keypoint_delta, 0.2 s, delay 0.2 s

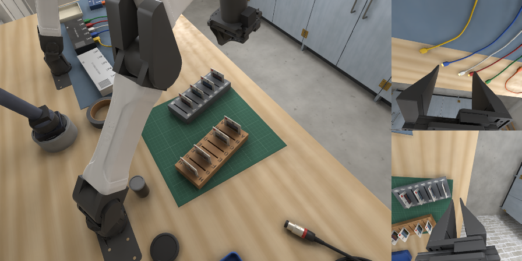R 36 375 560, 10 99 14, 69 -17 71, 15. L -219 414 827, -1 100 1, -48 -2 88, 75. Camera 1340, -7 81 58, 100 9 0

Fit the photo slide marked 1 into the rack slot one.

done
